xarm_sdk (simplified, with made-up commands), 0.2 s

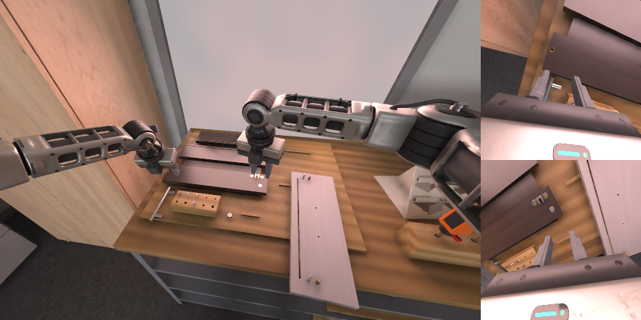R 496 -106 164, 9 -10 -99, -52 -85 4, 33. L 596 192 93, 34 -5 -94, -13 -99 0, 44. Base. Camera 124 -8 542, 75 -8 -66, -10 -99 0
right.set_servo_cartesian([495.5, -106.0, 164.2, 177.8, -7.7, -31.4])
right.set_gripper_position(253)
left.set_servo_cartesian([596.2, 191.8, 92.6, 180.0, -20.2, -7.5])
left.set_gripper_position(342)
base.move(0.0, 0.0, 0.0)

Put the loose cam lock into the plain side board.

right.set_servo_cartesian([480.3, -69.9, 131.5, 178.7, -4.6, -26.0])
left.set_servo_cartesian([596.2, 191.7, 92.7, 180.1, -20.3, -7.4])
